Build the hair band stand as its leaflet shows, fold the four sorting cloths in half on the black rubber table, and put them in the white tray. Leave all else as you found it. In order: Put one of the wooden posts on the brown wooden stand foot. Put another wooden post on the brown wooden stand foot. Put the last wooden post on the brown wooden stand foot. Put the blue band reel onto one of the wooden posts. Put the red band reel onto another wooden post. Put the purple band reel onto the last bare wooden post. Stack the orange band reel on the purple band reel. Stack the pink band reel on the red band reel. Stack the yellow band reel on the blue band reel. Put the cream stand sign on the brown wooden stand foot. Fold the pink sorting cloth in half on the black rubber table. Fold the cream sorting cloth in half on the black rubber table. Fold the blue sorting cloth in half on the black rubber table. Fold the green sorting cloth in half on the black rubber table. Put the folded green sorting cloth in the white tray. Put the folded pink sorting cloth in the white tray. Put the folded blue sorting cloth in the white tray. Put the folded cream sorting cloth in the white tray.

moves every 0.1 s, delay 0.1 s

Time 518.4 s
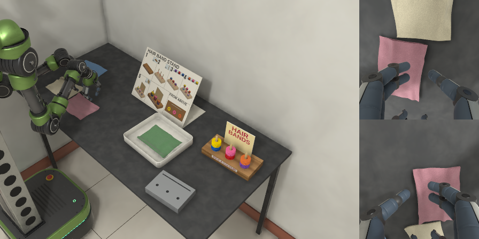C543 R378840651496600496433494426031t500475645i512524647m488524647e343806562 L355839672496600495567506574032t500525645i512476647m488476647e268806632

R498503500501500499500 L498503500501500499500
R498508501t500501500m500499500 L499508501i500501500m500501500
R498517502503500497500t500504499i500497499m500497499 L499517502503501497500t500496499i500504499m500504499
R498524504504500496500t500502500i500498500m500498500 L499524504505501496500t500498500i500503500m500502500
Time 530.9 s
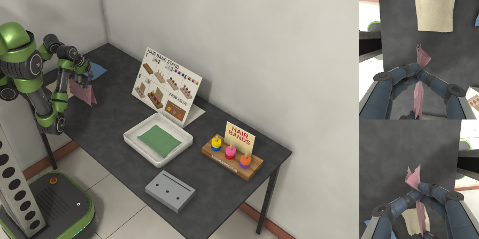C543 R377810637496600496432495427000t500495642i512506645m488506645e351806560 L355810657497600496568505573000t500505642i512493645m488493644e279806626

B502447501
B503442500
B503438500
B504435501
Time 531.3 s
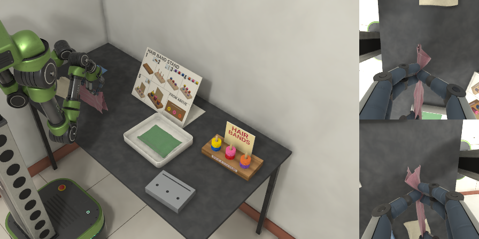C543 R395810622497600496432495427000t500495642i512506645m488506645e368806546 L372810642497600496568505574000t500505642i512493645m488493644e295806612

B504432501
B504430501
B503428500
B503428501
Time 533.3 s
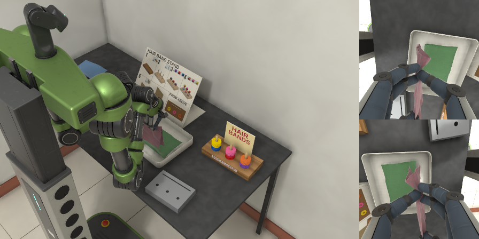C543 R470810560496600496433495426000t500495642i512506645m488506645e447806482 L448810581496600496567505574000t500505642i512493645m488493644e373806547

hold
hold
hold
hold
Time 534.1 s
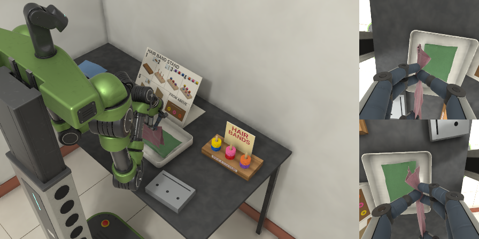C543 R471810560496600496433495426000t500495642i512506645m488506645e447806482 L448810581496600496567505574000t500505642i512493645m488493644e373806547

R499503498 L499503498
R497507497500501500500 L498507497500501500500
R495515494 L496515495
R494522492499502501500 L495522494499502500500
R493527491499502501500 L494527493499502501500
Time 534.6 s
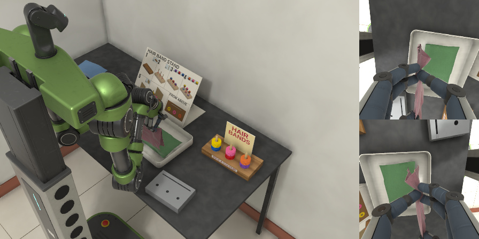C543 R470813559496600496432494427000t500495642i512506645m488506645e446806480 L448813580496600496568506573000t500505642i512493645m488493644e372806547

R493529491499503501500 L495530493499503501500
R496528494 L497529495499502501500
R499525497499501501500 L500526499499502501500
R504521503498501502500 L504522504498501501500
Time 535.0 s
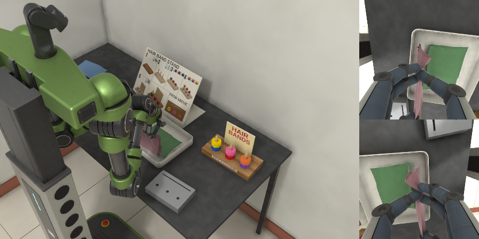C543 R468822557495600495431493428000t500495642i512506645m488506645e445806474 L446822578495600495569507572000t500505642i512493645m488493644e366806545

R508518508 L508518509498500502500
R512514513497500503500 L512514514497500503500
R515511516497500503500 L515511517497500503500
R517509518497500503500 L517509519497500503500
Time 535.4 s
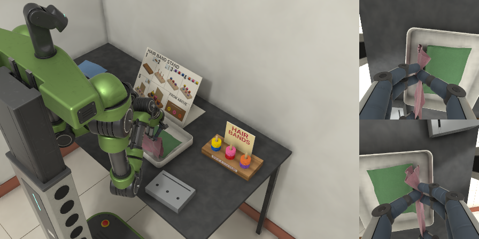C543 R471828559492599492431489429000t500495642i512506645m488506645e445806474 L449828581492599492570511571000t500505642i512493645m488493644e367806545

R518509519497500503500 L517509519497500503500
R517510518497500503500 L517509518497500503500
R517511518496500504500 L516511518496500504500
R516512517496500504500 L515512518496500504500
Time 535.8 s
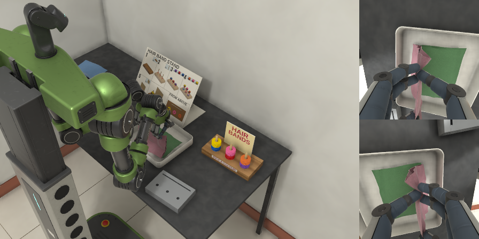C543 R476831565489599488431484429000t500495642i512506645m488506645e447806482 L454831587489599488569516570000t500505642i512493645m488493644e374805549

R516513517496500504500 L515513517495500504500
R515514517496500504500 L515514517495500504500
R515514516496500505500 L515514517496500504500
R514514515496500504500 L514515516496500504500
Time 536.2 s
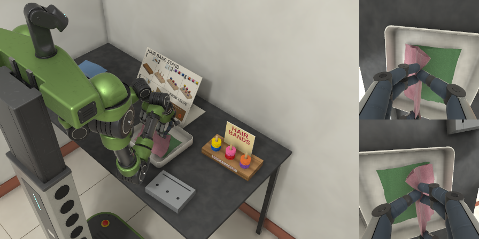C543 R481835571484597483432477430000t500495642i512506645m488506645e451804489 L459835592484597483568523569000t500505642i512493645m488493644e382804553

R514515515496500504500 L513515515497500503500
R513516514 L512516514497500503500
R512517513498500502500 L512516513
R511517512 L512516513498500502500
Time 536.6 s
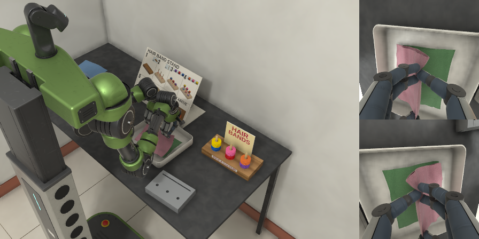C543 R485840576480596479433471432000t500495642i512506645m488506645e454802496 L464840597480596479567529568000t500505642i512493645m488493644e388802557

R511517511499500502500 L511517512
R511517512498500502500 L511517512499500501500
R512517512 L510517512499500501500
R511517512498500501500 L511517512499500501500
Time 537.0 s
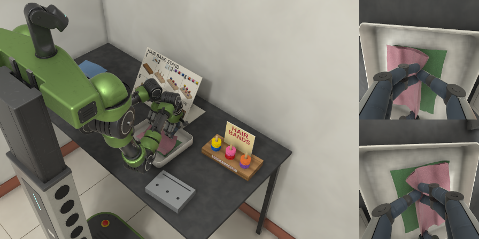C543 R489846580478595477434468432000t500495642i512506645m488506644e457800501 L467846601478595478567531568000t500505642i512493645m488493644e392800560

R511516511499500501500 L510516512498500502500
R509513509499500501500 L508513510
R506509506 L506509507
R503505503 L503505504
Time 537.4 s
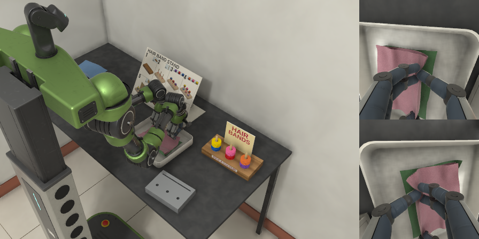C543 R492851583477594476434466433000t500495642i512506645m488506644e459798505 L471851605476594476566534567000t500505642i512493645m488493644e397797563

hold
hold
hold
R501501500 L500501500
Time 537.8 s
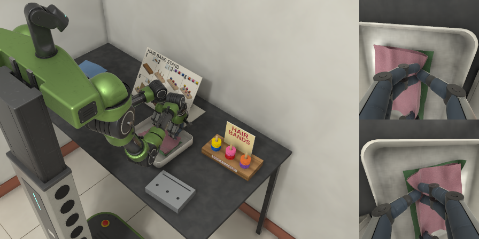C543 R493852584476594476434466433000t500495642i512506645m488506644e460798506 L471852605476594476566534567000t500505642i512493645m488493644e398797564

R502502501499500501500 L501502501500500501500
R503502502 L502502502
R504502503499501501500 L503501503
R503500503501501500500t500507497i500493497m500493497 L503500503501500499500t500493497i500507498m500506498
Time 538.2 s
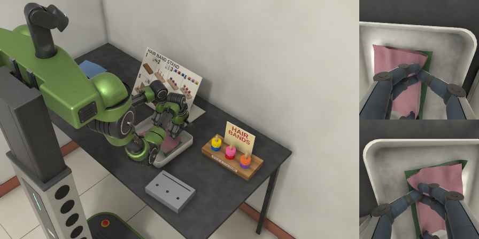C543 R494853584476594475435465433000t500495642i512506645m488506644e461797507 L472853606475594475566535567000t500505642i512493645m488493644e399796564

R503498503502501498500t500498501i500501500m500501500 L502498503502500498500t500503501i500499500m500499500
R502495502503500497500t500492503i500507501m500506502 L502496502503499497500t500509503i500494502m500494502
R502494502504500496500t500489504i500509502m500509502 L501494502503499497500t500512503i500492502m500492502
R501493502504500496500t500488503i500510502m500509502 L502494501503500496500t500511503i500491502m500491502
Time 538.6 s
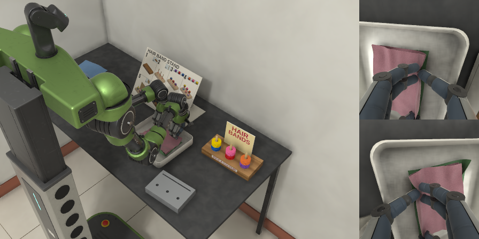C543 R495852586477594477434467433001t500491644i512509645m488509645e461797508 L473852607477595477566532568002t500509644i512491646m488490645e399796565

R501494501504500497500t500493501i500506501 L502493502503500496500t500506501m500494501
R501493501503500497500t500495500i500504500m500505500 L502493502504500496500t500504500i500495500m500495500
R502493501503500497500i500503500 L501492502504500497500t500503500i500496500m500496500
R501491501504500496500t500496500i500504500m500504500 L501492501504500497500t500504500i500496500m500496500
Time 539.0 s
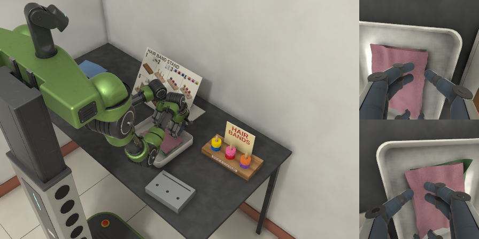C543 R495850586480596480432472432019t500481646i512517647m488517647e460798506 L474850608481596481567527569018t500518645i512483647m488483646e397797564

R501491501504500496500i500504500m500504500 L500491500504500497500t500504500i500496500m500496500
R499490500504500496500t500497500i500504500m500504500 L499490499504500496500t500504500i500497500m500497500
R498490498504500496500t500498500 L498490498504500495500i500497500m500497500
R496488496505500495500t500498500 L496487496505500495500
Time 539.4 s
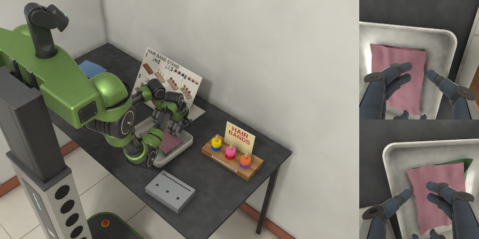C543 R496848587484598485431478431027t500478646i512521647m488521647e459799504 L474848608485598485568521570027t500523646i512479647m488479647e396798562

R494485493506500494500 L494485493506500494500m500499500
R492483491506500494500 L492483490506500494500
R489483487506500494500 L489483487506500494500
R485485484505500495500 L485485484505500495500
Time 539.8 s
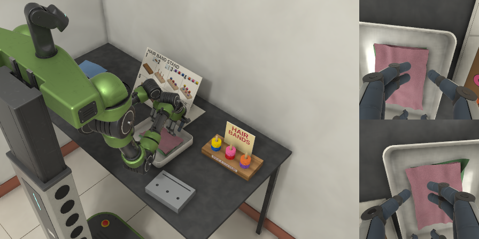C543 R494843585491599491430487429029t500476646i512522647m488522647e456801500 L472843607491599491569513571029t500524646i512477647m488477647e391800559

R482487480505500496500 L482487481505500496500
R480489478504500496500 L480489478504500496500
R479490477504500496500 L480490477504500496500
R482491480503500497500 L482492480503500497500
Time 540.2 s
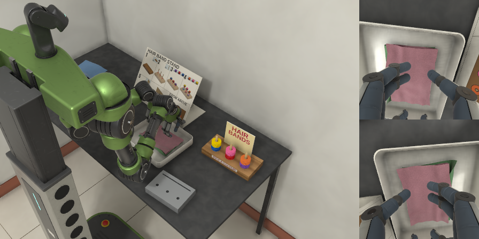C543 R489839579495600496430494429029t500476646i512522647m488522647e452804491 L467839601496600496570506572029t500524646i512477647m488477647e383803554

R485493484502500497500 L485493484502500498500
R491495490 L490495490
R495498494501500499500 L495498495501500499500
L498499498
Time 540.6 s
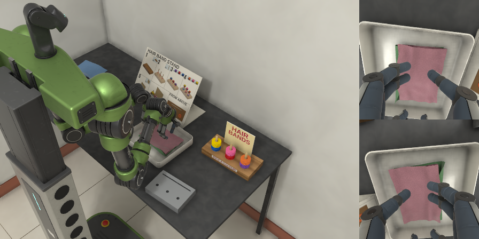C543 R485837575499600498430498429029t500476646i512522647m488522647e449805484 L463837596499600498570502572029t500524646i512477647m488477647e376805550

hold
R499499499
hold
hold
B500504500
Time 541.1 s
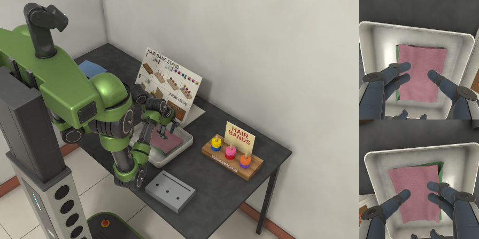C543 R485837574499600499430498429029t500476646i512522647m488522647e448805483 L463837596499600499570501572029t500524646i512477647m488477647e376805550

B500510501
B499518501
B499525502
B499532503
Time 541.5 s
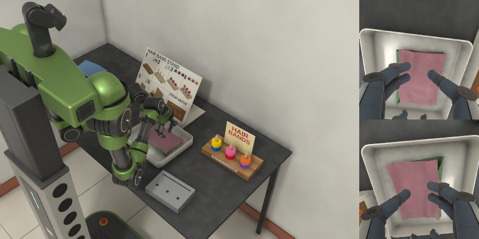C543 R481837578498600499430498429029t500476646i512522647m488522647e445805486 L459837599499600499569502572029t500524646i512477647m488477647e373805552

B499538503
B498545503
B498550504
B498555505
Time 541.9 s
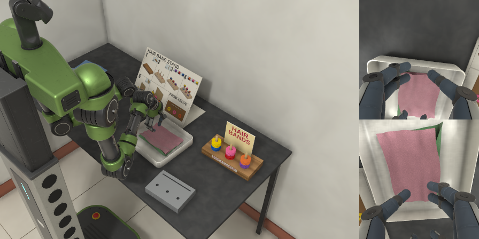C543 R467837590498600499431498428029t500476646i512522647m488522647e433805497 L445837611499600499569502573029t500524646i512477647m488477647e360805562

B498559505
B498564505
B498567505
B498570505
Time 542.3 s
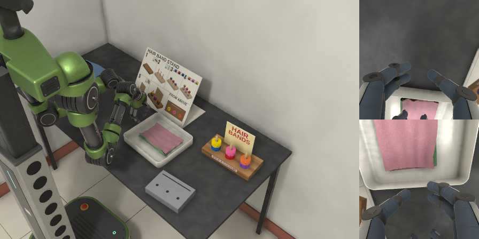C543 R445837608498600499432498427029t500476646i512522647m488522647e414805513 L423837629499600499568501574029t500524646i512477647m488477647e340805578

B498571506
R499499500 B498573506
B497573506
B497572505
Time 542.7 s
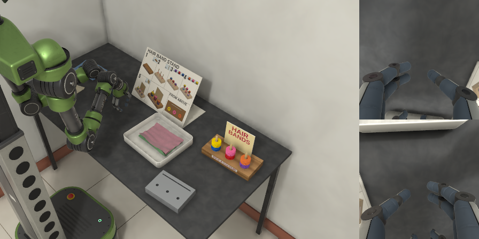C543 R420837629499600499433498426029t500476646i512522647m488522647e390805533 L397837649499600499566501575029t500524646i512477647m488477647e315805596

B497571505
B498569506
B498567506
B498563505
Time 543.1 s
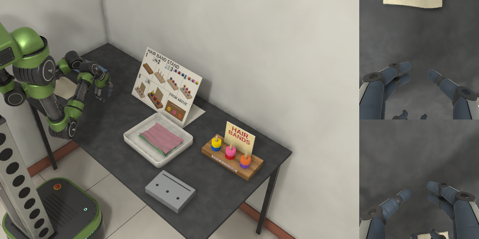C543 R394837648499600499434498425029t500476646i512522647m488522647e366805553 L371837669499600499565501576029t500524646i512477647m488477647e289805615

B498560504
L500499498 B498555504
B498550504
B499544504
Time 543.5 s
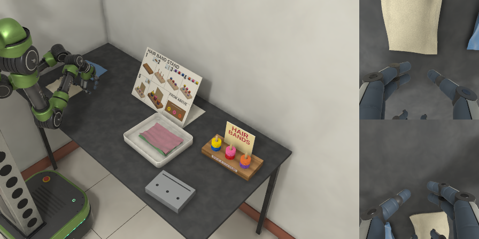C543 R372837665499600499435498424029t500476646i512522647m488522647e345805569 L349837684499600499564501577029t500524646i512477647m488477647e268805630

B499537503
B499531502
B499524502
B500517502
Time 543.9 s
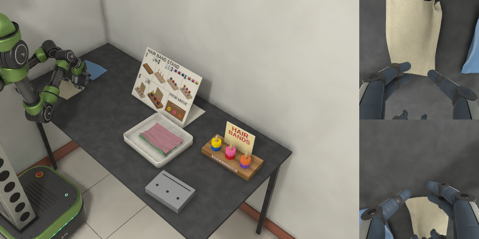C543 R359837674499600499436498423029t500476646i512522647m488522647e332805579 L336837694499600499563501577029t500524646i512477647m488477647e254805639

B500510501
hold
hold
hold
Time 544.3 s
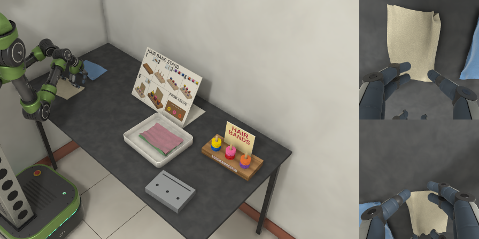C543 R356837677499600499436498423029t500476646i512522647m488522647e328805583 L332837696499600499563501577029t500524646i512477647m488477647e249805642

hold
hold
hold
R499500504 L499500504
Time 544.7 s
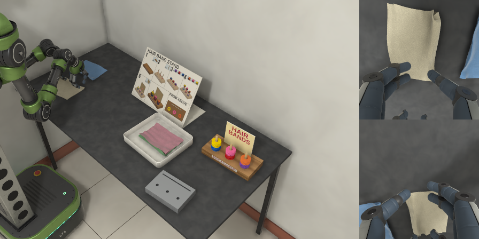C543 R356837676499600499436498423029t500476646i512522647m488522647e328805583 L333837696499600499563501577029t500524646i512477647m488477647e250805642

R499501509 L499501509500499500500
R499503520500499500500 L499503519
R499505529 L499505528500498500500
R499505537501498499500 L498506535501497500500
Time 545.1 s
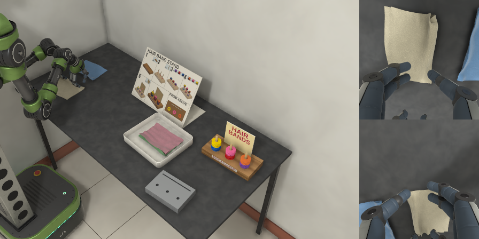C543 R356838680499600499436498423029t500476646i512522647m488522647e328805585 L333838699499600499563502578029t500524646i512477647m488477647e250805643

R499506540t500501500 L498506539i500501500
R498506541501498499500 L497506540501497499500
R498506541 L498506540501497499500
R498506541501498500500 L497506540501497499500
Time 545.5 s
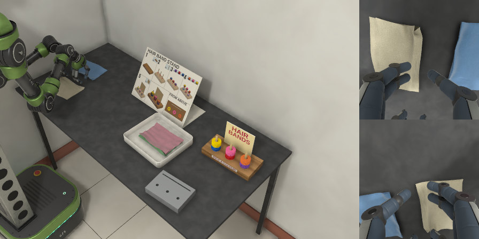C543 R356840693499600499438499422029t500477646i512522647m488522647e330802595 L332840712499600499560501580029t500524646i512478647m488477647e254804647

R499506541501498500500i500499500m500499500 L498506540501497500500t500499500m500501500
R499506541501498500500 L498506540501497500500
R499506541501498499500 L498506540501497500500
R499506540 L498506539500497500500
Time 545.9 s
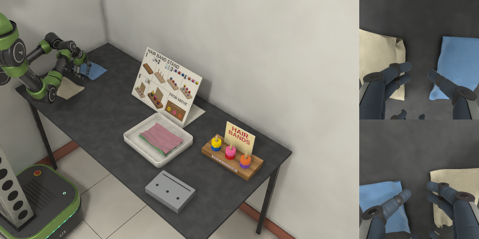C543 R356842706499600499439499421028t500477646i512522647m488522647e331798606 L332843724500600499558501582028t500523646i512478647m488478647e257802653

R499506539501498499500 L497506538500497499500
R499504532 L498504531
R499503523 L498503523501498500500
R499501513
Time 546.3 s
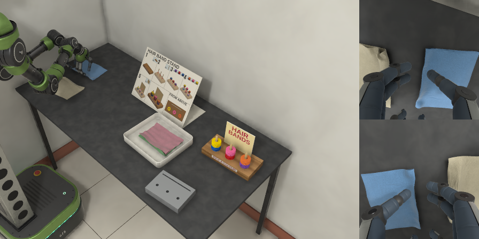C543 R356845718500600499441500419027t500477646i512521647m488522647e332792617 L331845736500600499555501583027t500523646i512478647m488478647e261800660

hold
L500499501
hold
hold
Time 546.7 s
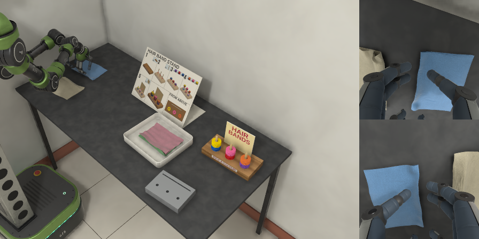C543 R356845720500600500441500419027t500477646i512521647m488522647e332790620 L331845738500600500555500584027t500523646i512478647m488478647e262799661

hold
hold
hold
R500499498
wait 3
R501502499499500501500 L500502498
R502506498 L501506498499500501500
R503512498497500503500 L503512498497500502500
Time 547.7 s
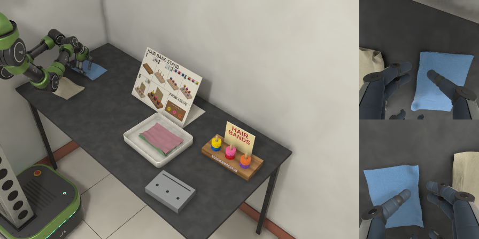C543 R356845720500600500441500419027t500477646i512521647m488522647e332790620 L331845738500600500555500584027t500523646i512478647m488478647e262799661

R504518498496501504500 L505518498495500503500
R504520498495501504500 L506520497494500503500
R504520498495501504500 L505520497495500503500
R503517498 L504516498
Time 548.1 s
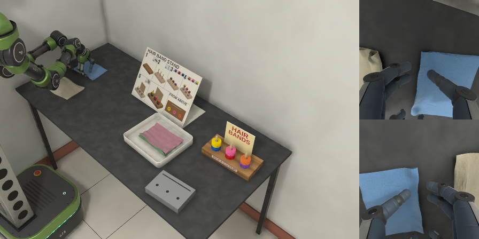C543 R357850720497600496440495420027t500477646i512521647m488522647e333789622 L332850738497600496555505584027t500523646i512478647m488478647e264798663

R502515498 L502514498498500501500
R501512498 L501512498
R500509499 L500510498
R500507499 L500507499
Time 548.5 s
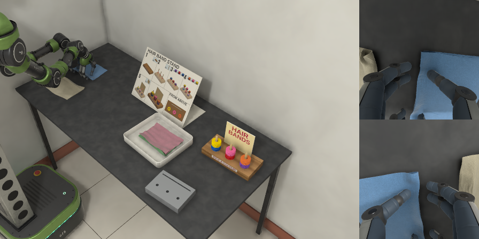C543 R357855719494600493440491420027t500477646i512521647m488522647e335787625 L333855737495600492554509583027t500523646i512478647m488478647e266797665

L500504499
R500502499
Lt500501500
hold
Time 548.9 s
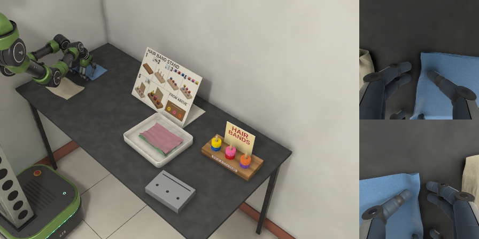C543 R358857719494600493440491420027t500478645i512521647m488522647e335787625 L333857737495600492554509583027t500522645i512478647m488478647e266797665

L499501499500500500500
hold
Rt500498500
Lt500502501
R500501499 L500501500
R501501500t500498501 L501501501
hold
R502501501 L502501502t500503501
